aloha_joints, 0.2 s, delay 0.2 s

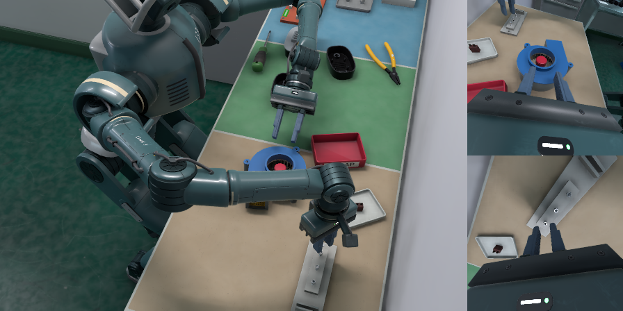R joints 106 32 -111 68 -74 85 -115, 577 -235 69, 1 -2 -100, -53 -85 1, 20. L joints 83 52 -90 124 -76 28 -23, 388 2 95, 11 -87 -47, -99 -12 -1, 38. Torso joints 255. Base. Camera 685 -856 1062, -30 58 -76, 90 44 -2
[1.454, 0.916, -1.572, 2.173, -1.335, 0.487, -0.408, 0.34, 1.858, 0.560, -1.935, 1.190, -1.283, 1.477, -2.013, 0.18, 0.255, 0.000, 0.000, 0.000]

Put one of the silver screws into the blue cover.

[1.451, 0.911, -1.576, 2.171, -1.344, 0.482, -0.402, 0.00, 1.850, 0.560, -1.936, 1.191, -1.287, 1.470, -2.012, 0.18, 0.255, 0.000, 0.000, 0.000]
